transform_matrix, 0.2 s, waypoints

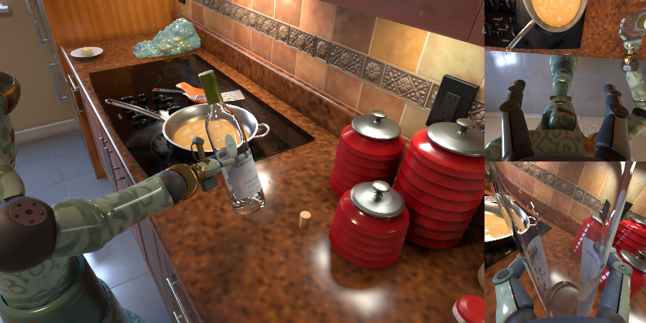R 469 -261 171, 96 28 -6, 28 -86 43, 65, tips 0 -38 95, 0 38 97. L 358 -12 467, 0 0 -100, 0 -100 0, 83, tips 0 50 96, 0 -49 97. Camera 176 -777 586, 42 69 -59, 86 -51 1
right matrix: -0.070 0.282 0.957 0.469 0.425 -0.859 0.284 -0.261 0.902 0.427 -0.060 0.171; gripper: 0.065; thumb: 0.000 -0.038 0.095; index: 0.000 0.038 0.097
left matrix: 1.000 0.000 -0.002 0.358 0.001 -1.000 0.002 -0.012 -0.002 -0.002 -1.000 0.467; gripper: 0.083; thumb: 0.000 0.050 0.096; index: 0.000 -0.049 0.097

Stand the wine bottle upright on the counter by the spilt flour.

right matrix: -0.048 0.317 0.947 0.454 0.277 -0.907 0.318 -0.275 0.960 0.277 -0.045 0.167; gripper: 0.050; thumb: 0.000 0.008 0.079; index: 0.000 -0.020 0.065
left matrix: 1.000 0.000 -0.001 0.358 0.000 -1.000 0.001 -0.012 -0.001 -0.001 -1.000 0.467
